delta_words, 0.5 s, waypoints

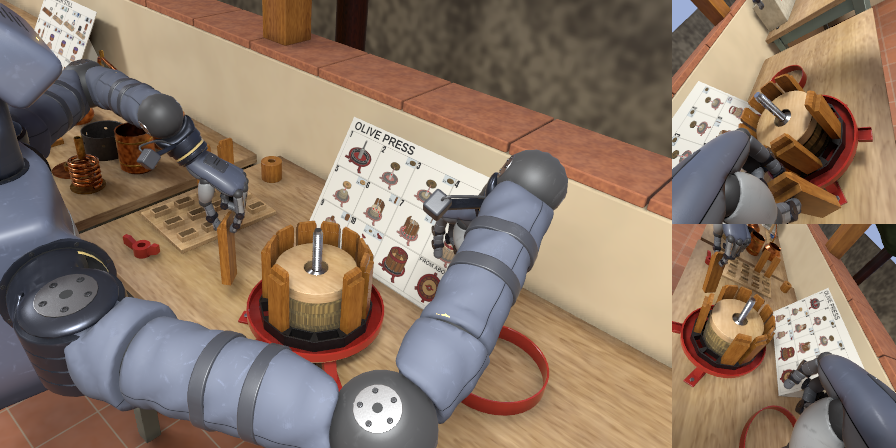R 184 511 660, 0 100 0, -27 0 96, 49, tips 15 3 125, 15 90 125, 6 44 75, -10 40 66, -22 39 60. L -171 610 891, 1 100 1, -99 1 16, 6, tips 15 -31 124, 16 -59 125, 6 -45 63, -10 -43 56, -22 -41 51. Base. Camera 833, 2 56 83, 100 -4 0

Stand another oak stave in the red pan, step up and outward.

R right 1 down 1 tipaway 0t500500500i500500500m500500500r500500500l501500499 L right 78 down 3 near 61 ccw 24 close 6t501488497i502512496m500500500r500501500l501500501 B500500500
